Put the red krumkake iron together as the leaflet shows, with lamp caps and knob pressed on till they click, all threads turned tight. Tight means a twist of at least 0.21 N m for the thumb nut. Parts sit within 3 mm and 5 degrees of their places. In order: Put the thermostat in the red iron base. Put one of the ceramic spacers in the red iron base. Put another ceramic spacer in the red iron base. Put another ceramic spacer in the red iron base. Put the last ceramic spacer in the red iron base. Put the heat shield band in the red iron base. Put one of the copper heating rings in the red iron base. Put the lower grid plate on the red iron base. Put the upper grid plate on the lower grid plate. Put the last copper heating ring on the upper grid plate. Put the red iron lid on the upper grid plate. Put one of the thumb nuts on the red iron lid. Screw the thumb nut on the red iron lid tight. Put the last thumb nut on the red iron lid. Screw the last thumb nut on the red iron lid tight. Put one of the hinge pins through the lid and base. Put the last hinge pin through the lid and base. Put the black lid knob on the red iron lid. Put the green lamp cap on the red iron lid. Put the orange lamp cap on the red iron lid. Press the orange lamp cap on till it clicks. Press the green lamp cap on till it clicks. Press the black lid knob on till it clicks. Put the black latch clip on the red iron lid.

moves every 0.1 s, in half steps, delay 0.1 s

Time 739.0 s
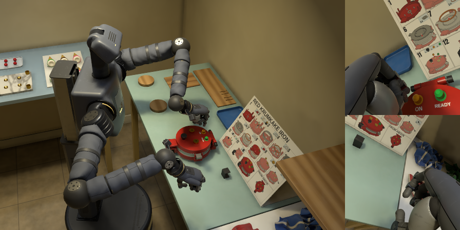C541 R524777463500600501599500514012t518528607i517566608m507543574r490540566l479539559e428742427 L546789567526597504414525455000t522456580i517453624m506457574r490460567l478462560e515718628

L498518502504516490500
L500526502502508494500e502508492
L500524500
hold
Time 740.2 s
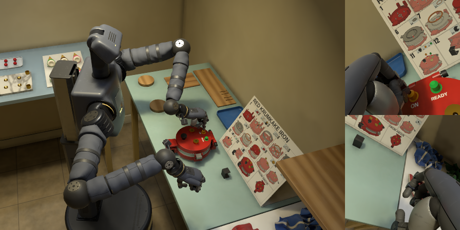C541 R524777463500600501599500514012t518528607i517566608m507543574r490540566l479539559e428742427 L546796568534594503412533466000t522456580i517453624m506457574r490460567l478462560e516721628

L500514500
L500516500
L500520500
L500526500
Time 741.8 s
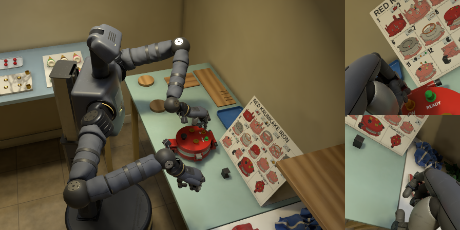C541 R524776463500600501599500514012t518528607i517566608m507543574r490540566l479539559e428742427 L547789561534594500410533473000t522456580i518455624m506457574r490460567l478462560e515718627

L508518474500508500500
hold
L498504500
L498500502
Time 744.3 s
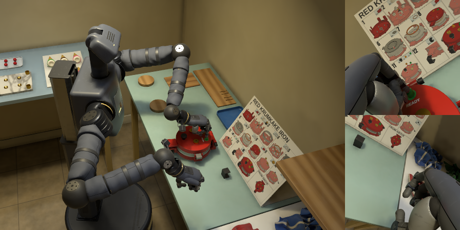C541 R523776463500600501599500514012t518528607i517566608m507543574r490540566l479539559e428742427 L548796555537593498409535478000t522456580i517451625m506457574r490460567l478462560e517724622

L506538504
L506542504
L504544504
L504546502
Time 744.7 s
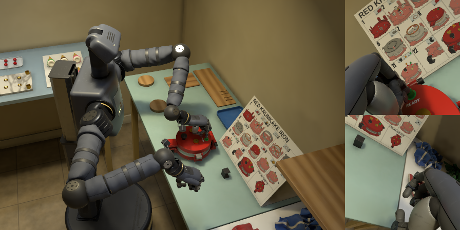C541 R523776463500600501599500514012t518528607i517566608m507543574r490540566l479539559e428742427 L548797555537593498409536478000t522456580i517452625m506457574r490460567l478462560e517724622

hold
L506548504i500499500
hold
Li499500500
L504550502i500499500
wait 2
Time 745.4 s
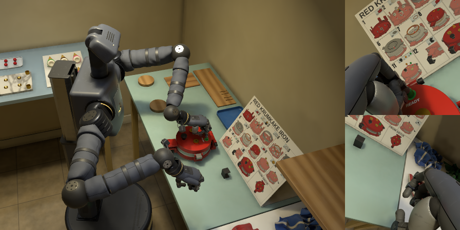C541 R523776463500600501599500514012t518528607i517566608m507543574r490540566l479539559e428742427 L548797555538593498410536478000t522456580i517452624m506457574r490460567l478462560e517725621

hold
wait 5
L504528502
L504504502i499498500
L504470504500504506500e494472518
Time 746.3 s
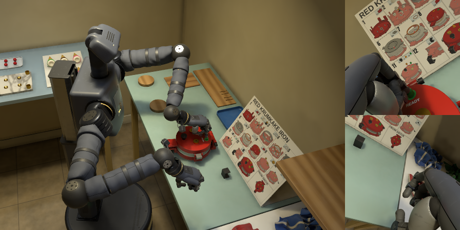C541 R524776463500600501599500514012t518528607i517566608m507543574r490540566l479539559e428742427 L548796555536593498409535478000t522456580i517453624m506457574r490460567l478462560e517724622

L496438504500510504500i499498500e488452528
L482442502500522500500i500499500e488456538
L472472502500532500500e489476544
L474494504500536500500i500499500e491488548
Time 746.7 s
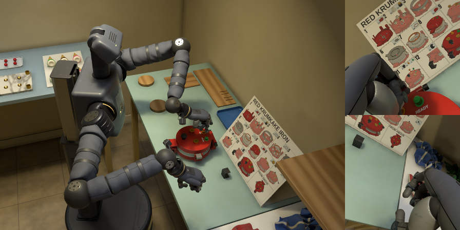C541 R524776463500600501599500514012t518528607i517566608m507543574r490540566l479539559e428742427 L546787556534594495406533489000t521456580i518454624m506457574r490460567l478462560e514716630

L478502504500538500500i500499500e491492550
L476502502500538500500e489492548
L472500502498536500500i499497501
L472500502498536500500
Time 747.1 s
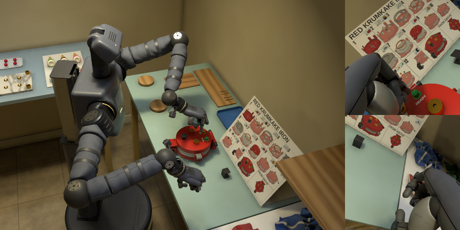C541 R525777463500600501599500514012t518528607i517566608m507543574r490540566l479539559e428742427 L541787556531594486407533515000t521457581i518455623m506457574r490460567l478462560e512715640

L474500504500538500500i499496501
L476502504500538502500i500498501
L476500502500538502500e483498546
L476500502500538500500e481494542
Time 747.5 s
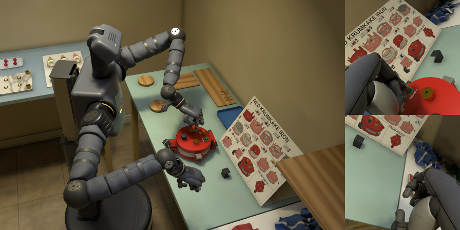C541 R524777463500600501599500514012t518528607i517566608m507543574r490540566l479539559e428742427 L536787556526594478413533537000t521457580i518454624m506457574r490460567l478462560e510715648

L474500502500538500500e481498540
L474502502498536500500e481500538
L476500502498536500500e482496534
L476500502500538500500
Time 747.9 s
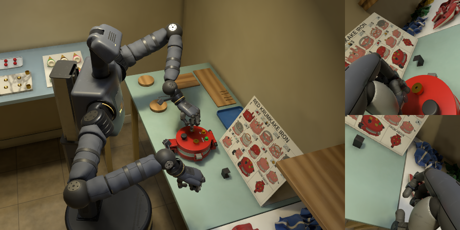C541 R524777463500600501599500514012t518528607i517566608m507543574r490540566l479539559e428742427 L529787556519594471429533562000t522456580i518452625m506457574r490460567l478462560e505714658

L476500502500538500500
L476500500500536502500
L478502500500530502500
L486508500500522500500
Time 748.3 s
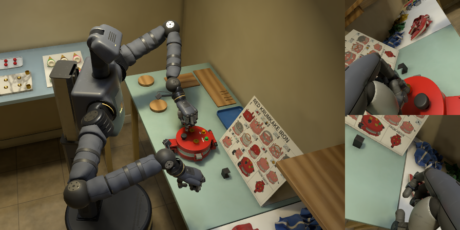C541 R524777463500600501599500514012t518528607i517566608m507543574r490540566l479539559e428742427 L524787556511594468446533577000t522456580i518452625m506457574r490460567l478462560e503713662

L492516502500514500500
L496514502
hold
hold
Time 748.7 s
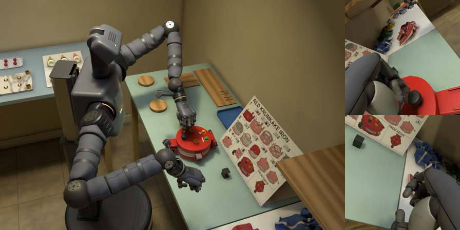C541 R524777463500600501599500514012t518528607i517566608m507543574r490540566l479539559e428742427 L522789556507594467455533583000t522456580i518452625m506457574r490460567l478462560e502714663

hold
L500502498
L502508498
L502514498
L500514500
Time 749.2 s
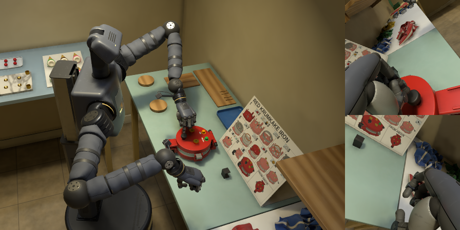C541 R524777463500600501599500514012t518528607i517566608m507543574r490540566l479539559e428742427 L522791556507594467455533583000t522456580i518452625m506457574r490460567l478462560e503716662

L500514500
L500514500
L500514500
L500514500
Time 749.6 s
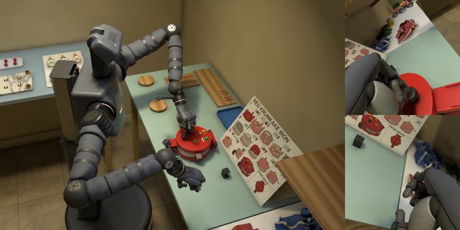C541 R524777463500600501599500514012t518528607i517566608m507543574r490540566l479539559e428742427 L522794555507594467455533583000t522456580i518452624m506457574r490460567l478462560e504719663

L500516502
L500520502
L500526500
L500530500i500501499
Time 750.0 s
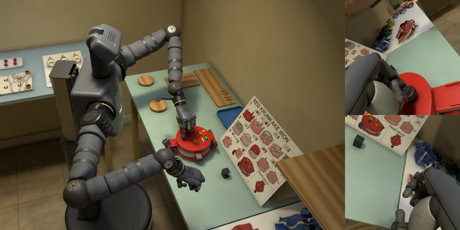C541 R524776463500600501599500514012t518528607i517566608m507543574r490540566l479539559e428742427 L522794555508594466455534583000t522456580i517452625m506457574r490460567l478462560e505721663

L500532502
Li499501500
L502532500i499498501
Li500503499
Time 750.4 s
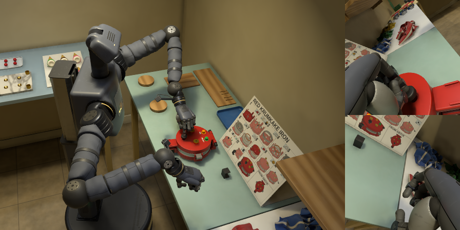C541 R524776463500600501599500514012t518528607i517566608m507543574r490540566l479539559e428742427 L522794556509593465456535583000t522456580i517450625m506457574r490460567l478462560e504722664

L502532500i500501500
R510506508500500502500t500505500i501495500 L502520500i500503499
R520512526502500506500 L502498500i500502499
R529522548506500510500i500495500 L502466500i500504499
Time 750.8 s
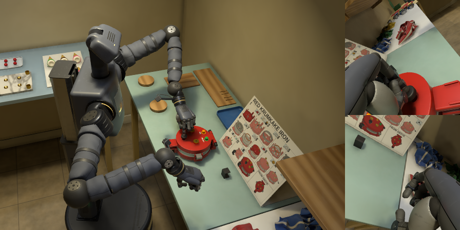C541 R525778465498600501599502514007t518531607i518563608m507543574r490540566l479539559e431741427 L522794556508594466455534583000t522456580i517451625m506457574r490460567l478462560e504720663

R535528566508500512500i500495500 L502428504i500503499
R537532580510500514500t500501500i500495500 L502424530502492502500i500501500
R539534587512500516500t500502500i501495500 L501452568506484504500i500499500
R541536591512500516500t500503500i501495500e596474523 L507480598508478506500
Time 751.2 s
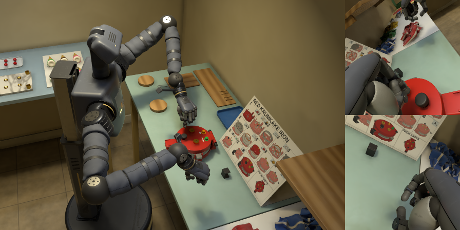C541 R532784479489599507598510514003t518533607i518558608m507543574r490540566l479539559e443737428 L522782560508594468452532581000t522456580i517454624m506457574r490460567l478462560e499708664

R545538591510500516500t500503500i501495500e598476531 L511490608508476506500e423450547
R541536585510500514500t500503500i500495500e592484535 L511494602508476506500i500498501e425460543
R535532572508502512500t500503500 L507494586508478506500i500498501e435494551
R531526564508502512500t500503500 L505494576508480504500e443528563
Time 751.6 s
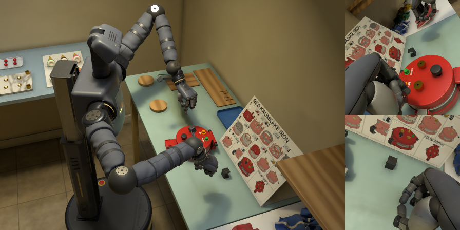C541 R541792500476596515596522515000t518537607i519552608m507543574r490540566l479539559e468732436 L525779584509596475435525572000t521456580i518454624m506457574r490460567l478462560e480699678

R533528568510500512500t500504499 L507496586508480506500e437550573
R539534581510500514500t500505499i500499499 L509496600508478506500i499499500e427566577
R543538589510500516500t500502499 L509494606510476506500e423578573
R543538591512500516500t500502499i501497498m500500499l500501500 L507494606510476508500e423592565
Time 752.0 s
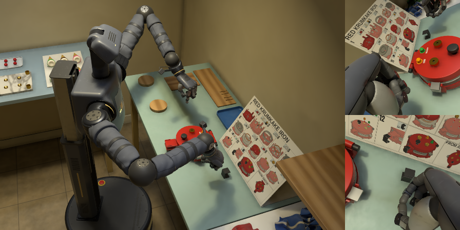C541 R548798514467592521594530516000t518540607i519552608m507543574r490540566l479539559e480733444 L526778601509598480425519563000t522456580i517454624m506457574r490460567l478462560e469708690

R543538589512500514500m500500497r500500498l501501498 L509494604510476508500e427600553
R543538587512500514500r500500497 L509494604510476508500i500498501e435602539
R541536583510500514500m500500497l501500497 L511494606510474506500e442586525
R537534576510502514500m500500497r500500497l500500498 L511494608510474506500e450566515
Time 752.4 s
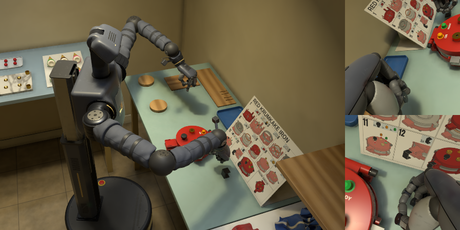C541 R558807536455584529589541520000t517540607i520551608m507543571r490540563l479539557e499739463 L528777627506599489413511548000t521456580i518453624m506457574r490460567l478462560e450733703

R529528560508502512500r500501498l500501498 L511492608510474506500
R521518542506500508500r500501498 L511492608510474508500
R510510522 L511492602510476506500
R504504508 L509494594510478506500
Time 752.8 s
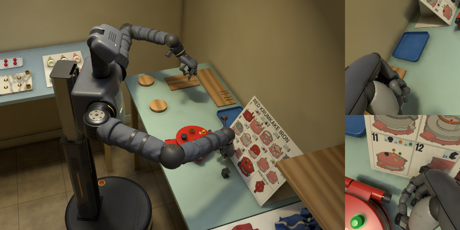C541 R563811546449580533586546522000t517540606i520551608m507543569r490541561l479540555e505744473 L530776647503600494406504533000t522456580i518452624m506457574r490460567l478462560e443742705

L507494576508480504500
L505494554506486502500
L504498530504492502500
hold
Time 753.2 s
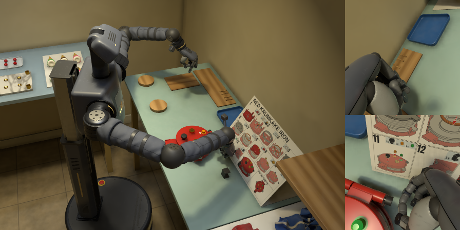C541 R563811546450580533586545522000t517540606i520551608m507543569r490541561l479540555e506745474 L531775662500600499402500521000t522456580i518452624m506457574r490460567l478462560e439746705

L502500502
Rt500501499 L500500500502500500500
hold
hold
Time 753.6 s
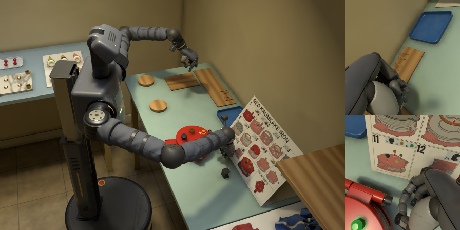C541 R563811546450580533586545522000t517539606i520551608m507543569r490541561l479540555e505745474 L531775663500600500402500521000t522456580i518452624m506457574r490460567l478462560e439746705

R498498502i500498499
R494498506500502500500
R494498508
R494498508502502500500
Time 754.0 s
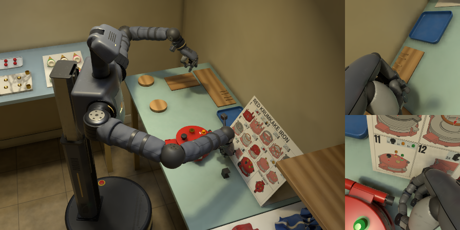C541 R562811547450580533587545521000t517539606i519551608m507543569r490541561l479540555e505744474 L531775663500600500402500521000t522456580i518452624m506457574r490460567l478462560e439746705

R496498508
R496498508
R496498508
R498500506
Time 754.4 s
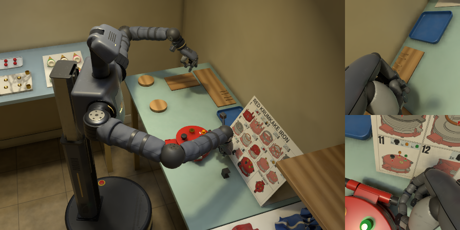C541 R561810549450580534587545521000t517539606i519551608m507543569r490541561l479540555e505744474 L531775662500600500402500521000t522456580i518452624m506457574r490460567l478462560e439746705

R500500504
R500500502
hold
hold
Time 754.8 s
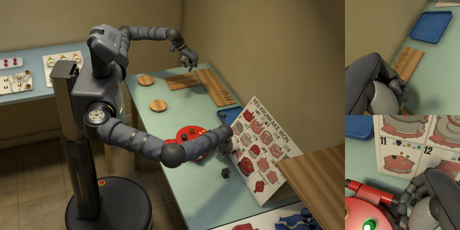C541 R561810549450580534587545521000t517539606i519551608m507543569r490541561l479540555e506744474 L531775663500600500402500521000t522456580i518452624m506457574r490460567l478462560e439746705

hold
R502494490
R504486480
R504470476
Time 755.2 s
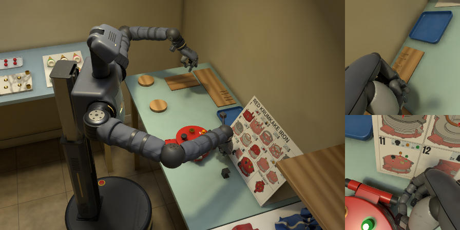C541 R562809547450580534587545521000t517539606i519551608m507543569r490541561l479540555e505744473 L531775663500600500402500521000t522456580i518452624m506457574r490460567l478462560e439746705

R502460480
R502462488
R502472496
R500484498
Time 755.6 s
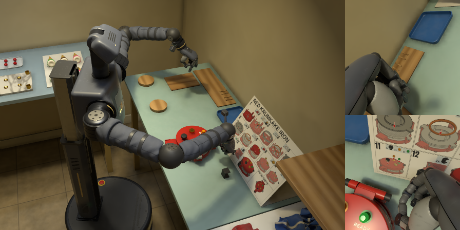C541 R562802545450580534587545521000t517539606i519551608m507543569r490541561l479540555e504741471 L531775662500600500402500521000t522456580i518452624m506457574r490460567l478462560e439746705

hold
hold
hold
Rt501500500i500500501
Rt501495506i498511511
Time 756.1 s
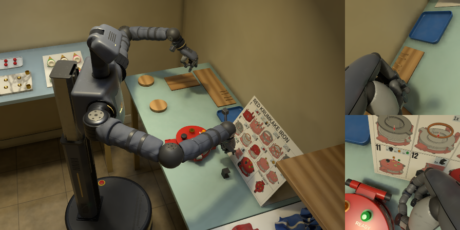C541 R562801544450580534587545521000t517539606i519551608m507543569r490541561l479540555e504740471 L531775662500600500402500521000t522456580i518452624m506457574r490460567l478462560e439746705

Rt500476517i496533518m500500502r500500501
Rt498461518i496548514m500499503r500500502l500500502
Rt497458510i498542504m499500505
Rt499471501i500523498r500500502
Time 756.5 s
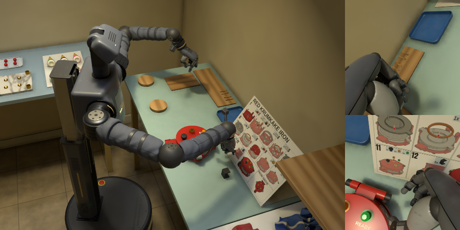C541 R562801544450580534587545521042t517510625i515591627m507543571r490541562l478540556e504740471 L531775663500600500402500521000t522456580i518452624m506457574r490460567l478462560e439746705

Rt499485498i500509498r500500502l500500502
Rr500500502
Rr500500502
R502500498500496498500t500512501i500493501r500499502l501499501
R502500494500490494500t500513501i500488501e500494500
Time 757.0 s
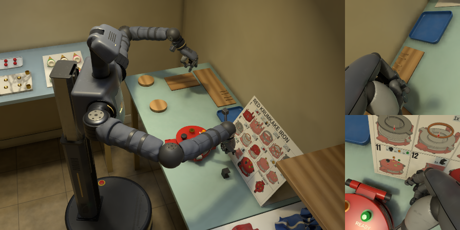C541 R562801544450580534587545521070t515489623i515604624m506543574r490541565l478540559e504740471 L531775663500600500402500521000t522456580i518452624m506457574r490460567l478462560e439746705

R502500490500482490500t500514501i500488501
R502498486500474486500t499511500i500493499
R502500482500470484500t499512500i500492499
R502500482502468482500t500512500i500490500
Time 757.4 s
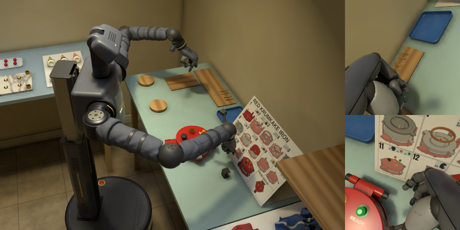C541 R563801542452584526586538534046t515506625i515590626m506543574r490540566l479539559e503741469 L531775663500600500402500521000t522456580i518452624m506457574r490460567l478462560e439746705

R502500482502468482500t500510500i500488500
R500500482500466482500t500503500i500495500
R500500480500466480500t500502500i500495500
R502500482502466480500t500498500i500498500
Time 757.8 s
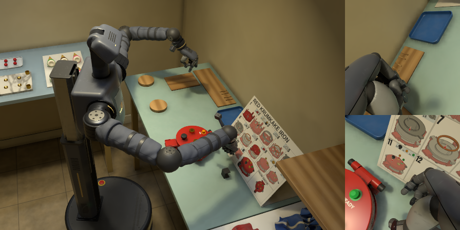C541 R563801537459590516579526555031t515516625i515579625m506543574r490540566l479539559e502743467 L531775663500600500402500521000t522456580i518452624m506457574r490460567l478462560e439746705

R502502482502468482500t501505499i501492499m501500499r500500499l500500499
R502502480500468482500t500502500i500497500m501500500l500499500e492506490
R502500480500466482500t501509499i501491499m500500499r500501498l500500499e492502490
R500500480502466482500t500499500i500503500m500500501r500500501l500500501
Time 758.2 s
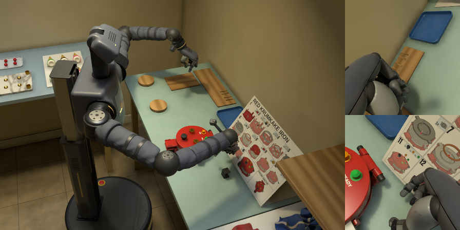C541 R564802533468594509568517571025t515518624i516573625m506543573r490540566l479539559e500745465 L531775662500600500402500521000t522456580i518452624m506457574r490460567l478462560e439745705

R500502480502466482500r500500501
R502500480500468480500
R500500480500468480500i499502500
R500500480500466482500
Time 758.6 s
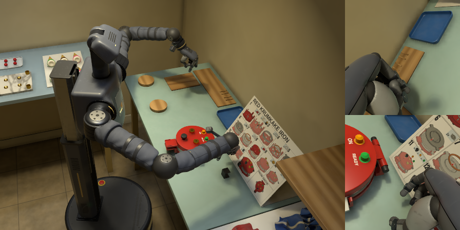C541 R565802529480598503550507586027t515518624i516576625m506543574r490540566l478539560e499747463 L531775663500600500402500521000t522456580i518452624m506457574r490460567l478462560e439746705

R500502480500466482500
R502502480502466482500
R500502478502466482500
R500502478500468482500
